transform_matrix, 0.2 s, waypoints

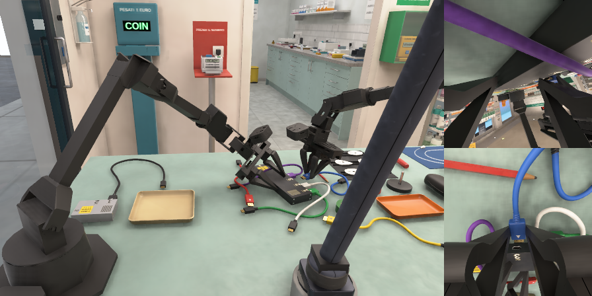R 399 -93 32, -7 21 -97, -93 -37 -1, 19. L 368 1 30, -32 -76 -57, 80 -54 27, 56. Camera -354 178 426, 92 -2 -38, -2 -100 1
right matrix: 0.365 -0.928 -0.075 0.399 -0.904 -0.372 0.211 -0.093 -0.223 -0.010 -0.975 0.032; gripper: 0.019
left matrix: 0.512 0.798 -0.317 0.368 0.367 -0.537 -0.760 0.001 -0.777 0.273 -0.568 0.030; gripper: 0.056

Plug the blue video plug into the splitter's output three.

right matrix: 0.365 -0.927 -0.088 0.398 -0.899 -0.375 0.226 -0.089 -0.242 -0.003 -0.970 0.028; gripper: 0.015
left matrix: 0.510 0.799 -0.318 0.367 0.367 -0.536 -0.760 0.001 -0.778 0.271 -0.567 0.030; gripper: 0.054
